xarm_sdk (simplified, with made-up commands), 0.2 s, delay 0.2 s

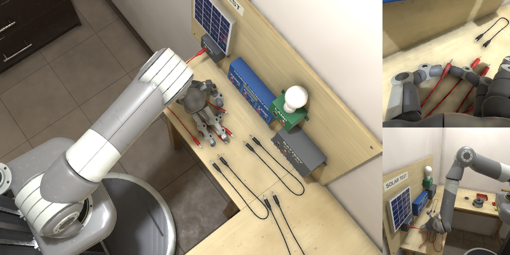R 622 103 10, 60 -51 -62, -55 -82 14, 14, tips 0 -20 157, 30 125 157, 0 18 160, -30 125 156. Base. Camera 272 -275 1388, 15 26 -95, 85 -52 0
arm.set_servo_cartesian([622.1, 103.3, 10.4, 166.8, -50.5, -23.5])
arm.set_gripper_position(80)
arm.move_thumb(0.0, -20.0, 157.5)
arm.move_index(30.3, 124.9, 156.8)
arm.move_middle(0.0, 17.7, 159.7)
arm.move_ring(-30.3, 125.2, 156.4)
base.move(0.0, 0.0, 0.0)

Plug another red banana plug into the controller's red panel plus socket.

arm.set_servo_cartesian([620.8, 100.2, 6.3, 165.6, -50.4, -32.7])
arm.set_gripper_position(21)
arm.move_thumb(0.0, -15.7, 157.7)
arm.move_index(30.3, 124.4, 156.3)
arm.move_middle(0.0, 10.4, 159.8)
arm.move_ring(-30.3, 125.1, 156.5)
